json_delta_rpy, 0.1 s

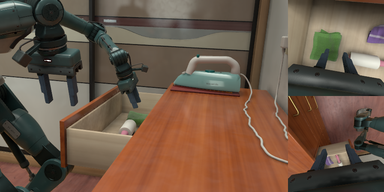R 395 -232 812, 0 26 -97, -100 0 0, 55. L 438 322 666, 32 24 -92, 1 -97 -25, 40. Base. Camera 738 -847 993, -22 95 -24, 97 23 4

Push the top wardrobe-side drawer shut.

{"left": {"position": {"x": -3.7, "y": 5.5, "z": 18.7}, "rotation": {"roll": -3.1, "pitch": 0.1, "yaw": 0.0}}}
